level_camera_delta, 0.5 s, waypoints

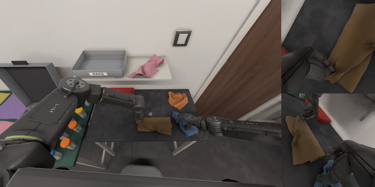R 253 621 255, -13 99 2, -53 -8 85, 50, tips 13 8 104, 18 70 105, 3 71 105, -11 71 102, -24 72 92. L -2 664 306, -17 88 -43, -32 -47 -82, 0, tips 12 -45 100, 19 -42 104, 3 -45 104, -11 -42 103, -23 -43 92. Base. Camera 708, 0 78 63, 100 0 0

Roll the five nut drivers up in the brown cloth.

R500500500500500500499t500500500i500500500m500500500r500500500l500500500 L501494476500500500501t503493496i499506497m501504498r500499500l500500500 B500500500
